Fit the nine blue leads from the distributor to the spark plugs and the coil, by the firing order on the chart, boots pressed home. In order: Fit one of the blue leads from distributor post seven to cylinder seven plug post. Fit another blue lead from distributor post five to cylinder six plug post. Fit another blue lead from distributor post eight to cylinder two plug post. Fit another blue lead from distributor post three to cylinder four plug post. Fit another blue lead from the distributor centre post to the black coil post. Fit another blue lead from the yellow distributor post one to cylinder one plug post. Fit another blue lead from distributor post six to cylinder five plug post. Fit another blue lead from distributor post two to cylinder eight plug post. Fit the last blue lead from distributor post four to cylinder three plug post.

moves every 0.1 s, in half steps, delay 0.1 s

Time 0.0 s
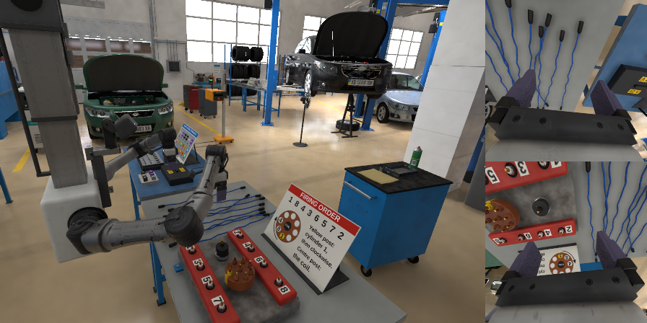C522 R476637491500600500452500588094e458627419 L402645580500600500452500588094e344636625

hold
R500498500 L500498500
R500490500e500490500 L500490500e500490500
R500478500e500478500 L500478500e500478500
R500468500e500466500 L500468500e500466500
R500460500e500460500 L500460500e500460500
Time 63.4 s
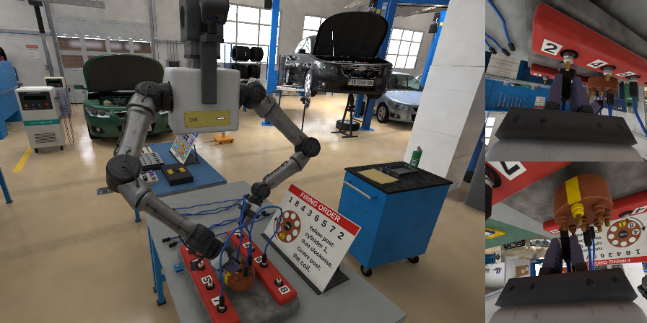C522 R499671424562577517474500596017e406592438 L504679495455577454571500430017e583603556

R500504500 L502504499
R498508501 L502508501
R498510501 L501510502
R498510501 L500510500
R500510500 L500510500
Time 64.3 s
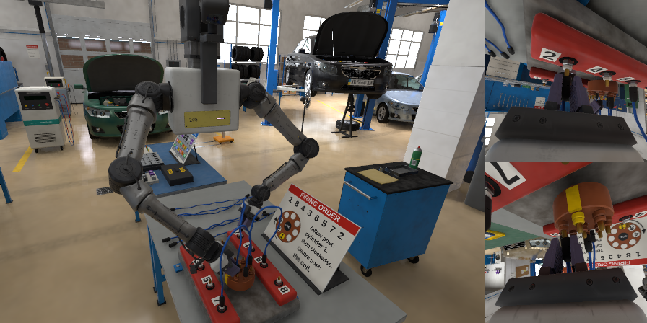C522 R499675424562577517473500596017e407595441 L504683495455577454571500430017e582604556

R500510500e506502500 L501512502
R498512501 L502512501
R498514501 L502514501
R501516502 L502514501
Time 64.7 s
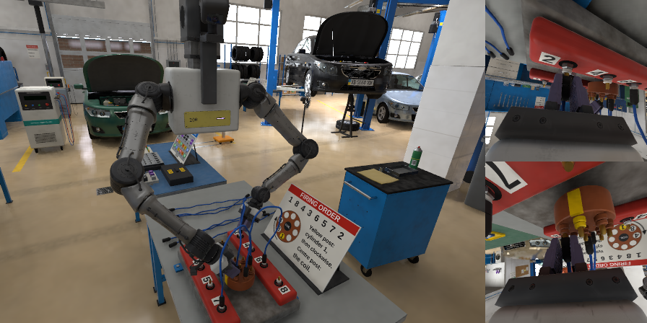C522 R499677424562576517473500596017e407596441 L504684495454576454571500430017e581605556

R499516502 L502518501
R499518502 L502520501
R498522501 L502520501
L502516501
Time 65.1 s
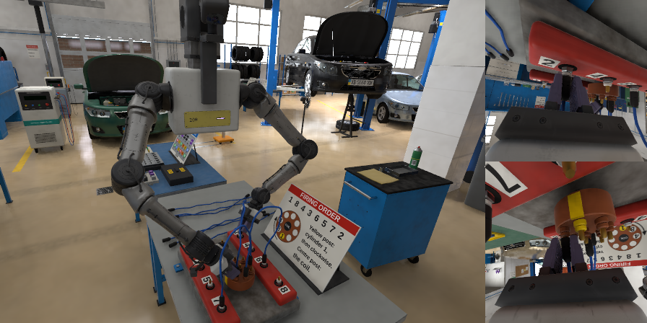C522 R499678424563576517473500596017e408597442 L504686495454576454571500430017e581606556

hold
hold
R500506500 L502508501
R500498500 L500500500
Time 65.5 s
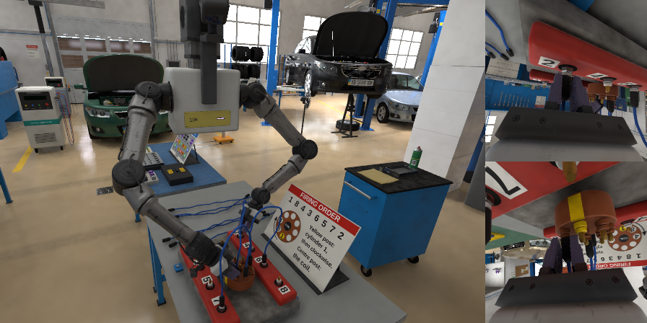C522 R499678424563576517473500596017e408597442 L504686495454576454571500430017e581606556

L500498500
hold
hold
R500498500500500500510 L502498499500500500510
R500498500500500500506 L502498499500500500506
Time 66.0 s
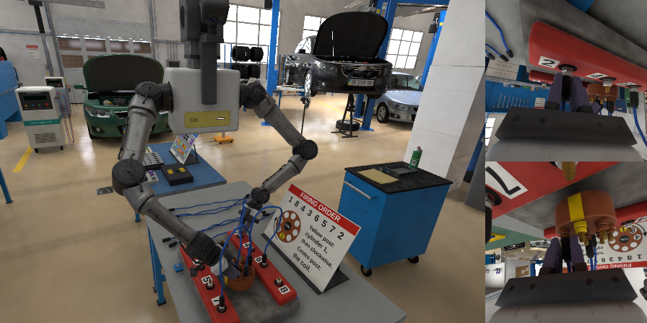C522 R499678424562577517474500596017e408597441 L504686495455577454571500430017e581606556

hold
hold
hold
hold
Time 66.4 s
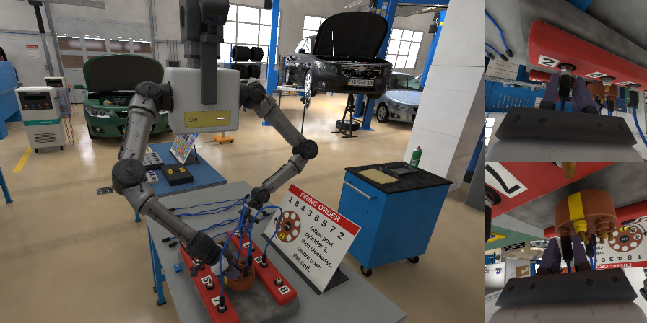C522 R499678424562577517474500596023e408596441 L504685495455577454571500430023e581605556

R492492500 L504494507
R481476499 L512482519
R470456503 L520470534
R459440510e444444467 L527460548
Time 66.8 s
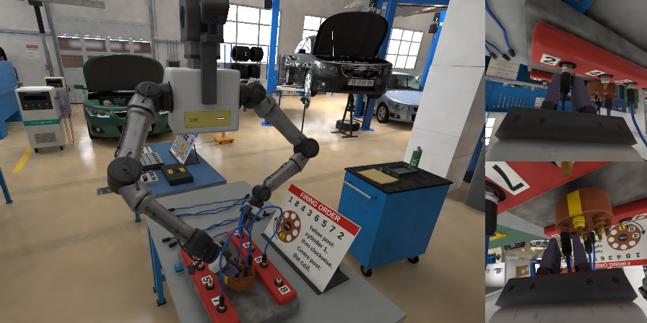C522 R496673424562577517474500596023e403592439 L507682499455577454571500430023e584602559

R450434528499496504504 L533454561501502498505
R439440554498494509500 L536452573507502494500
R430456579498490513509 L540456578510504491513
R426476595495488518500 L541462575513506488500
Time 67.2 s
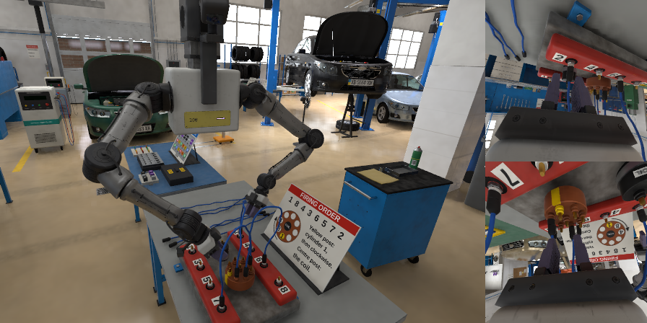C522 R485661432558579517471500596031e393580433 L513673511457580457571500429025e590595568

R425486600493488519506 L544466570514506485513
R424492602493486519500 L545466568514506485500
R422494603494486521505 L544468570514506485508e524436532
R424494602494486521500 L545466568514506485500e520436534
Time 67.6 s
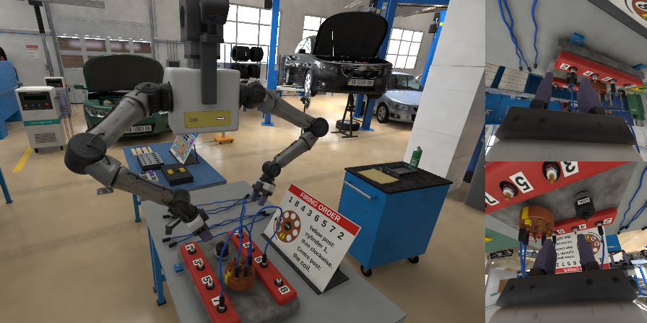C522 R467658455544588518461501592043e380573433 L524664528465588468567500426050e598578578

R425494600492486521505 L545468568514506485507e515438537
R423496600490486522500 L546472570516506483500
R433508591487486527500 L546486572518506478500
R447526574483488532500 L549510573523504472500
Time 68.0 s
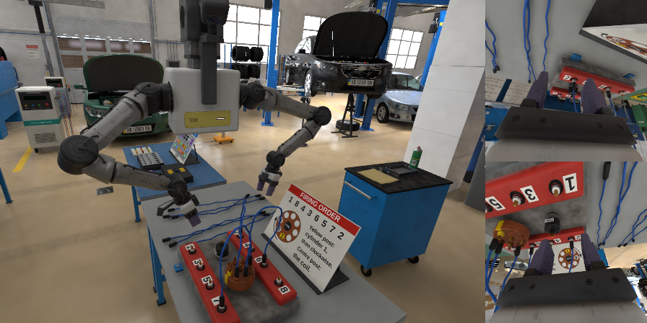C522 R452658475527595514452500588048e374577436 L534659543477595480564500423057e600566586

R465540556479490535500 L548532569526504469500
R477550542478492538500 L544546564528504467500
R483554532478492538503e590552507 L541550561527504465503
R486552529477492536500 L540552557527504465500
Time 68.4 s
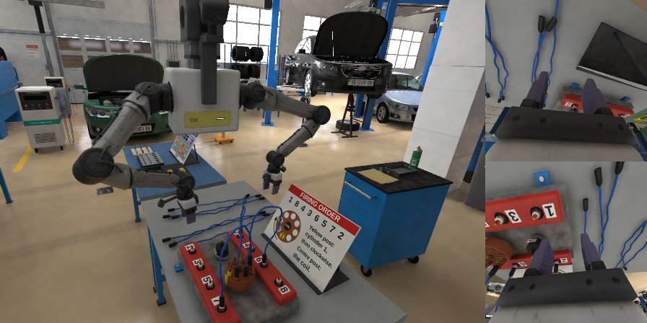C522 R446666484504600502447500585048e383586437 L542666555496600497562500421057e600567587

R486552529475492537500 L538554557527502465500
R487554533475492537500 L539554559527502465500
R487554533475492537500 L539554559527504465500
R486552531475494537500 L538552557527504465500
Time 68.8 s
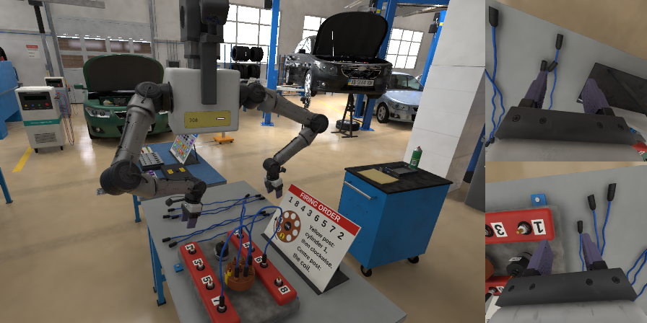C522 R443679492475595482442500581051e405601444 L552678569525595518559500419060e597579582

R488552529473494535500 L533552553525502465500e476560468
R490550528474494533500 L529552548525502465500
R494546523476494530500 L523548535524502468500
R496542516478496530500 L513542521522502470500
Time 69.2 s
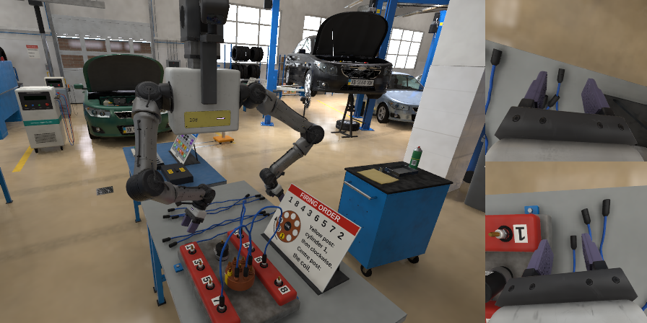C522 R441689497454581464438500579051e419612457 L559689579548581534558500418060e591592575

R501536510480498525500 L505536509517500474500
R501528504483500520500 L500530500515500479500
R501522502488500516500 L498524499512500484500
R502516501491500511500 L497518497509500487500
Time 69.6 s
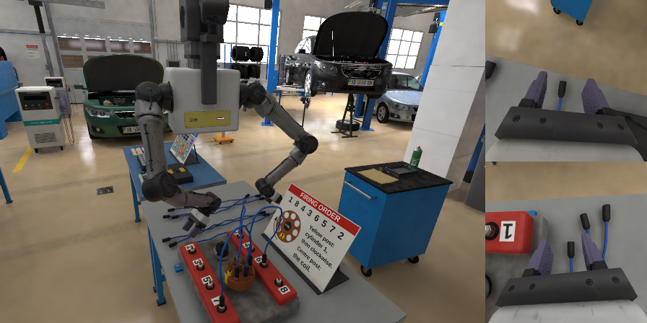C522 R441696499442567454438500578051e426618467 L559696580560568542557500418060e584602570

R502510501493500506500 L498510499506500492500
hold
R500502500 L500502500
hold
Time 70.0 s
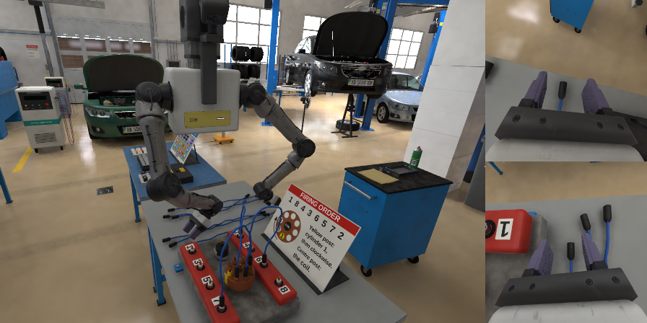C522 R441697499440564452438501578051e427619470 L559697580563564544557500418060e582605569

hold
hold
R500512500501500502480 L502512499500500500466
R500526500e508506514 L502526499
R498538501e510508520 L500538500500502500500
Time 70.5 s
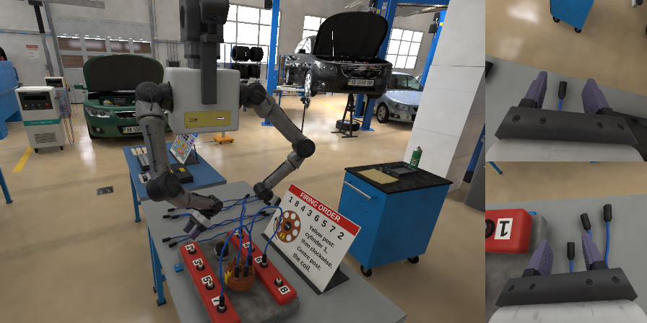C522 R441698499440564452438500578051e427619470 L559698580563564544557500418060e581605569

R498544499 L500542500
R498542499 L499542498500502500500
R501536502 L500536500
R502528501 L498528501
